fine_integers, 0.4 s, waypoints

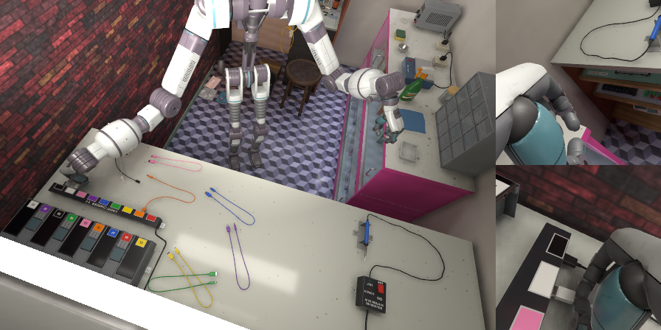R 483 -934 12, 9 -7 -99, -60 -80 0, 0, tips 24 50 133, 28 64 135, 9 54 81. L 620 483 201, 0 1 -100, -94 -34 -1, 2, tips 24 -42 133, 27 -75 135, 9 -54 93. Base. Camera 1147 -321 1102, -48 15 -86, 22 97 5
48301,-93377,1180,29452,-9770,1612,0,2433,4978,13291,2818,6392,13478,882,5447,8109,62001,48279,20130,-25670,17914,79,238,2389,-4168,13291,2691,-7491,13546,897,-5400,9280,0,0,0

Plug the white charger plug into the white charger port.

49549,-93854,1137,29454,-9752,1615,0,2611,6269,12488,3065,5125,12687,882,5547,7909,62093,48206,20084,-25670,17915,94,255,2381,-4153,13294,2615,-7490,13485,896,-5399,9337,-7,1,-5
